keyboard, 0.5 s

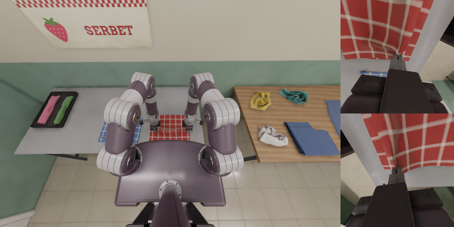R 137 860 305, 3 99 -15, 1 15 99, 3. L -120 859 306, -4 99 -15, 0 -15 -99, 2. Base. Head 0 62. Camera 1728, 0 88 47, 100 0 0

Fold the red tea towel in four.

R> a1 f29 s29 k2 l1 z3 L> f28 s29 k2 j1 x2
